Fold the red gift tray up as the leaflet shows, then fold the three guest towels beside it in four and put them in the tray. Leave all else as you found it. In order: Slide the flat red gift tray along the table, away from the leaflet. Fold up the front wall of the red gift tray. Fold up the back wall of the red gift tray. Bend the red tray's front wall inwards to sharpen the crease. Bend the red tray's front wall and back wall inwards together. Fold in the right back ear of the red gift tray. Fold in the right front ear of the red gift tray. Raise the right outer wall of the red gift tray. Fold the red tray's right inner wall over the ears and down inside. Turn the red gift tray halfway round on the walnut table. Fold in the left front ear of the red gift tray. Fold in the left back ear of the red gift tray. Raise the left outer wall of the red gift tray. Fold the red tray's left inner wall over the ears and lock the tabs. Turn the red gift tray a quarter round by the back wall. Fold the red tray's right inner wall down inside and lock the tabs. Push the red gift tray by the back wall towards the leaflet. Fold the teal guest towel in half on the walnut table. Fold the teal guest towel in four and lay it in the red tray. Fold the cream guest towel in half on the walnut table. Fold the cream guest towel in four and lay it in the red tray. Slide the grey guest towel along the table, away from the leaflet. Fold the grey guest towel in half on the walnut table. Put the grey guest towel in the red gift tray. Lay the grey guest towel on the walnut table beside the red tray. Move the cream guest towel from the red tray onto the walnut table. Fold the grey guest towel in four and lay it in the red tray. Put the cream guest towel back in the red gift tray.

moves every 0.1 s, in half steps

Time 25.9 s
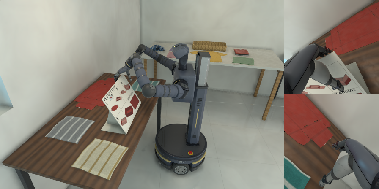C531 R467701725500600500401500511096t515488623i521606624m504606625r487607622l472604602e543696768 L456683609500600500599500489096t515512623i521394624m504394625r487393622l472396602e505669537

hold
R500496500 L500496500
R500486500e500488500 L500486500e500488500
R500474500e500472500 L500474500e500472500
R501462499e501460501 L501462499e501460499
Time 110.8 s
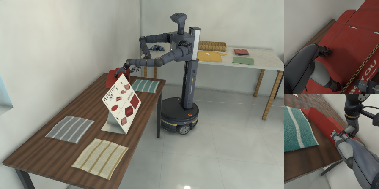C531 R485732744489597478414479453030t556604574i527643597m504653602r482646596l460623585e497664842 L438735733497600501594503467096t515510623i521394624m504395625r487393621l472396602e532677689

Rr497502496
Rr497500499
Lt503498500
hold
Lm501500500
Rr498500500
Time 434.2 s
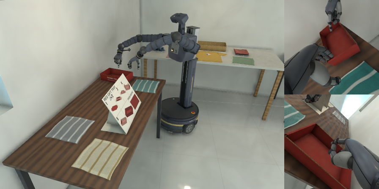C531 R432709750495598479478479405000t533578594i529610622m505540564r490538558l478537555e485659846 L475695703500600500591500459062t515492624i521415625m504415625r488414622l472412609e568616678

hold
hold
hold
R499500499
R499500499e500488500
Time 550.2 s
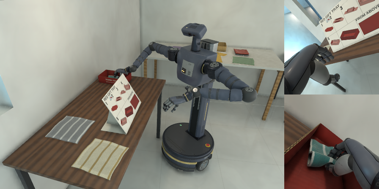C531 R426730721454587516418451529018t517530624i521563625m504563625r488565621l472564609e522656748 L540706535458591495590542510047t515484625i521422626m504422626r487422622l472419610e655661506

hold
Rt500499500i500500501r500499500
R500498500t499498501i500502501m500504500r500501500l500504500
Rt498498501m500505500r500501500
R501498499t498496500i500505500m500506500r500504500l500506500
Rt499497500
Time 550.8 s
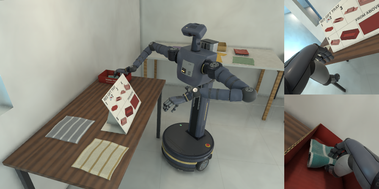C531 R426730721454587516418451529027t515526625i521567626m503569625r488568621l472570609e522656748 L540706535458591495590542510047t515484625i521422626m504422626r487422622l472419610e655661506

Rm500501501
R501500501
Rt500497500i500503500m501503500r500504500l500503500
R501498499t500497500
R501498499
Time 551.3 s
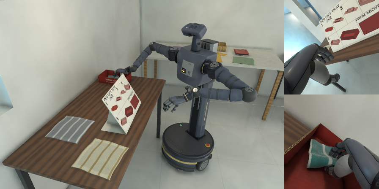C531 R427729721454587516418452529035t515522624i521572626m504572625r488573621l472574609e523656748 L540706535458591495590542510047t515484625i521422626m504422626r487422622l472419610e655661506

Rm500501500
Rt500496500i500504500m500503500r500503500l500504500
R501500499
hold
hold
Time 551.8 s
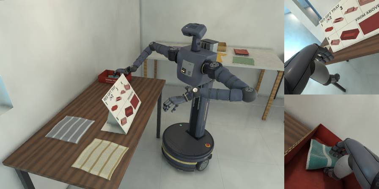C531 R427729720454587516418451529043t515518624i521576626m504576625r487576621l472579609e523656748 L540706535458591495590542510047t515484625i521422626m504422626r487422622l472419610e655661506

R503496500t500498500i500502500m500502500r500502500l500502500
R507490499500500497500e514504506
R512484495t500497500i500503500m500503500r500503500l500503500e521504511
R514478495499500496500
R514474495499500496500t500497500i500502500m500502500r500502500l500502500
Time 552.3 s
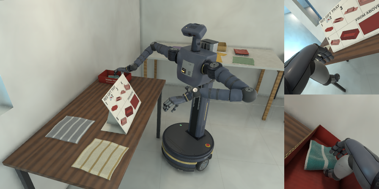C531 R429725719456589515416454529049t514515624i521579626m504579625r487580621l472582609e526656750 L540706535458591495590542510047t515484625i521422626m504422626r487422622l472419610e655662506

R516470494497500494500
R519464494497500494500
R520456495497500491500
R520450492497500491500
R522446491496500490500
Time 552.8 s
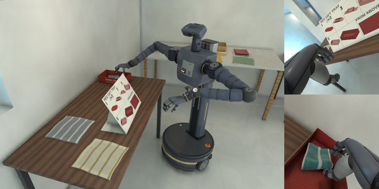C531 R435714718463592513414460531052t514513624i521580626m504580625r487580621l472582609e533656753 L540706535458591495590542510047t515484625i521422626m504422626r487422622l472419610e655662506

R524442491496500490500t501501500
R526438492496500487500e529506511
R527434491495500486500i500499500m500499500l500499500
R530430488494500484500
R526446490496500487500
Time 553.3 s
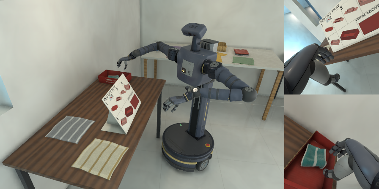C531 R443697715474596509409473532050t515514624i521579626m504579625r487580621l472582609e539656756 L540706535458591495590542510047t515484625i521422626m504422626r487422622l472419610e655661506

R512472495
hold
hold
hold
hold
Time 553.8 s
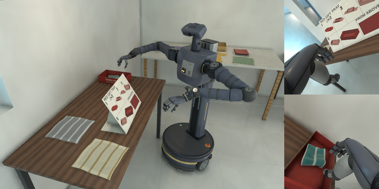C531 R443695715475597509409474532050t515514624i521579626m504579625r487580621l472582609e539656756 L540706535458591495590542510047t515484625i521422626m504422626r487422622l472419610e655661506

R504470469499488499500m500501500l501501500 L496490501500498497500
R506442439499478496500i500501500 L491480503502496496500t500501500
R510430425499474493500 L490474504503494494500
R510436423499472493500t500499500 L490476504502494493500
R513442423499472493500 L490476504500496494500
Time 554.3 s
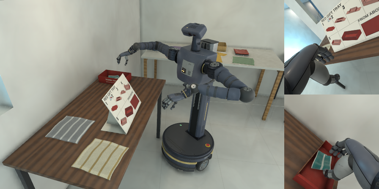C531 R446681698479598503403479513051t515514624i521580626m504580625r487580621l473583609e534656754 L538701536463593495591538515048t515485625i521422626m504422626r487422622l472419610e651661505

R514448421499474493500 L491476505500496494500i500499500r500499500
R516452420500474494500 L493476504502494493500
R517460416499474496500 L491476505502494493500
R520464413499476499500 L490476504500496494500
R522466412499476499500 L490474504502496496500m500499500l501499499
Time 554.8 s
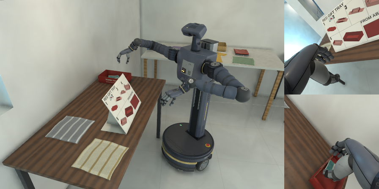C531 R451670675482598498402482490052t515513624i521580626m504580625r487580621l473583609e521653747 L536694537468595494593533519048t515485625i521422626m504422626r487421622l472419610e644659503

R523468407500476500500 L490476504503494494500
R526470405500476500500 L490476504502494493500l500499500
R528474406500476500500 L490476504500496494500
R529480408499478499500e454476453 L491476505500496494500t500501500i500499500r500499500
R532486411499478499500e456480456 L493476504502494493500
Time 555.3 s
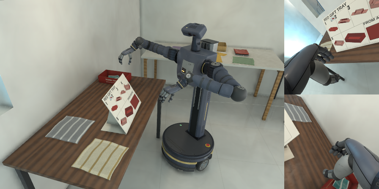C531 R458663650484598495406483469052t515513624i521580626m504580625r487580621l473583609e507648736 L533688538474596494593527524049t515485625i521421626m504421626r487421622l472418609e637657502

R533488415500476500500e461480455 L493476504503494494500
R536498418500476500500 L490474504502496496500
R535502421500478500500 L490476504500496494500m500499500
R538508424500478497500 L490476504502494493500
R540510425500478497500 L491476505502494493500
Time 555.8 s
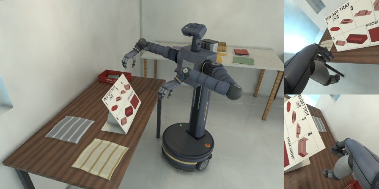C531 R468663628486599492415484450052t515513624i521580626m504580625r487580621l473583609e497644723 L531681539479598495593521529050t515485625i521421626m504420626r487420622l472418609e630654501

R544514427501478499500 L491476505500496494500
R545518428501478499500 L490476504500496494500t500501500i500499500r501499500l500499500e476476501
R546522430499478499500 L490476504500494494500e472478502
R549528432499478499500 L490476504503494494500r500499500e474484502
R552534435501476499500e479498454 L491476505503496494500
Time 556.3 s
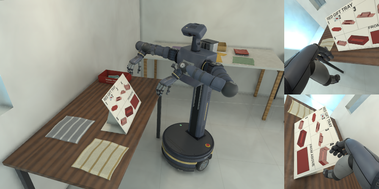C531 R481669609489599490427485433052t515513624i521580626m504580625r487580621l473583609e490643710 L529675540485599495593516534051t515486625i521420626m504420626r488419622l472417609e622649502

R549534441501478499500e482498454 L493476504500496494500
R531522463499488499500 L496486501
R510508488499496499500 L499496501
hold
hold
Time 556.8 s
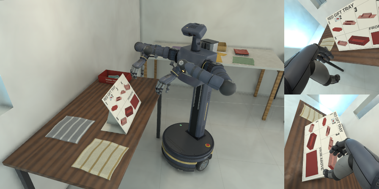C531 R487673603490599490433486427052t515513624i521580626m504580625r487580621l473583609e488643703 L528673541487599495593514535051t515486625i521420626m504420626r487419622l472417609e619647502

hold
hold
hold
L503500500
hold
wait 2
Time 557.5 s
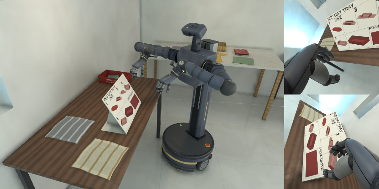C531 R487673603490599490433486428052t515513624i521580626m504580625r487580621l473583609e488643703 L528673541487599495593514535051t515486625i521420626m504420626r487419622l472417609e619647502

B500500503
B501500510
B502500521
B504500533
R502500496 L502500496 B505500544
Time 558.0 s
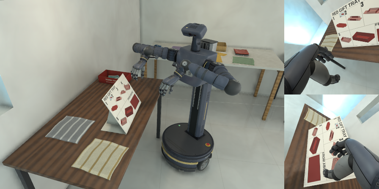C531 R489673594491599489438486423052t515513624i521580626m504580625r487580621l473583609e484643696 L535673534487599494590514541051t515486625i521420626m504420626r487419622l472417609e626647502

B505500553
R503500497 B506500561
B507500568
L503500500500498500500 B508501573
B508501577
